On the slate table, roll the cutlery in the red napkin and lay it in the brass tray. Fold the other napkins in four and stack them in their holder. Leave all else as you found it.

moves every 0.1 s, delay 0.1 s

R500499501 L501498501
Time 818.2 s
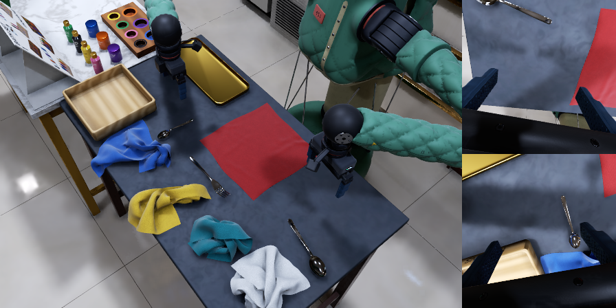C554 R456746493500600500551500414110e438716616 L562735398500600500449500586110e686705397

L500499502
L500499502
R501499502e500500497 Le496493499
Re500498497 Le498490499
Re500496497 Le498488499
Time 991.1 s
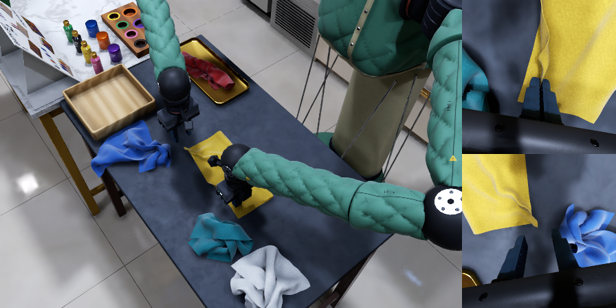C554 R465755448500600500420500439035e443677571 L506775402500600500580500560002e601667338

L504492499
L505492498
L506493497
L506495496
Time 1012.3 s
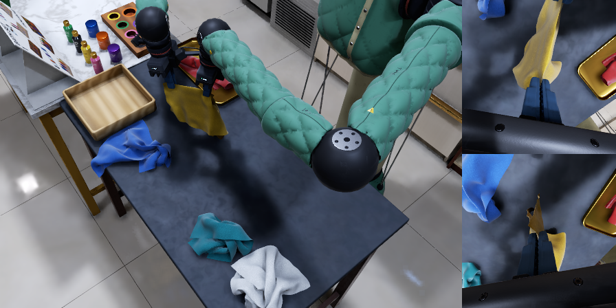C554 R456731481513599496533500594002e448676611 L482731472487599504533500595002e551658364

R486499530501509500500e509499528 L484499523500510501500
R486499531501509500500e510500528 L484500524500509501500
R486500531500509500500e511500528 L483500524500509500500
R486500531500509500500e511498527 L483501524500509500500
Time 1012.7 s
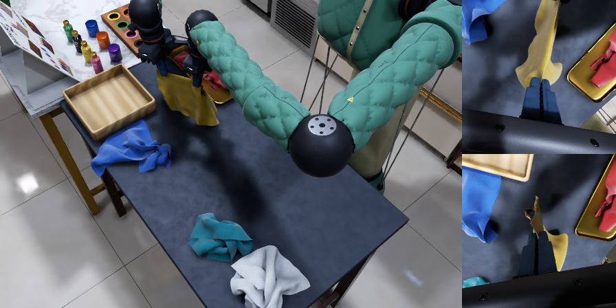C554 R449731494513599494546499589002e453675625 L474731482488599506546501589002e542658372

R486500531500509500500 L483500524500509500500
R486500531500509501500 L483500525500509500500
R486501531500509501500 L483501525500509501500
R486501531501509500500 L482501525500508501500
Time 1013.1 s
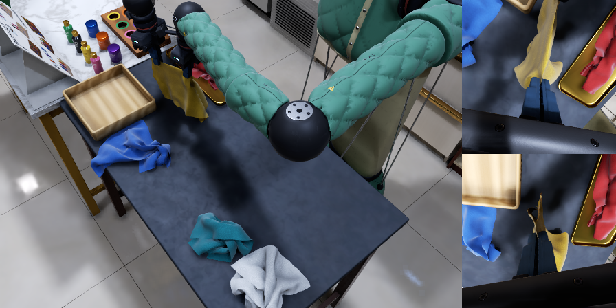C554 R443732508512599492557500582002e459673638 L466732493489599507557500582002e534660382

R486501531501508500500 L481501524501508500500
R486502532500509500500 L480501524501509500500e481506526
R486503531500509500500 L480503524500509501500
R486502531500509501500 L480503524500509501500
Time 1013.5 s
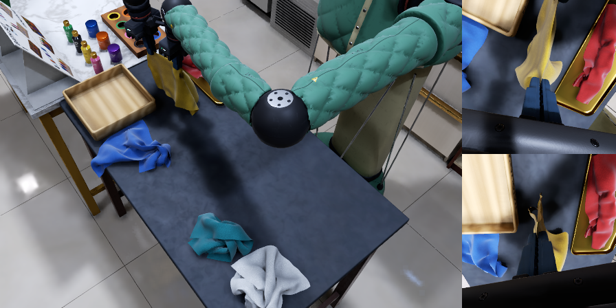C554 R437734521511599491567499574002e466671649 L457733503490599509567500574002e526661392

R486504530500509501500 L478505523500509500500
R485504528500509500500 L477504520500509500500
R485505519500507500500 L478505513500507501500
R484505510500505500500 L479506506501505501500
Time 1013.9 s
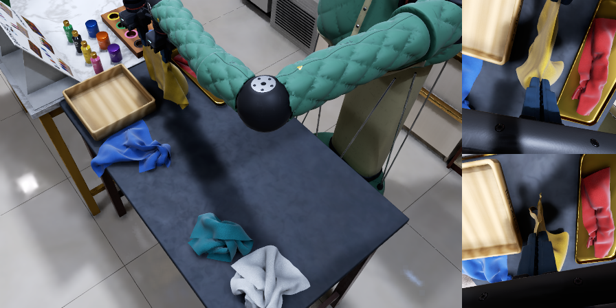C554 R430736534510599489576500565002e471670656 L447736513492599510576500565002e520665402

R485505502501504500500 L482505500501504501500
R486505500501503501500 L485505499e492506515
R491504499500502501500e494504492 L490503499500502500500
R495501500 L495501499
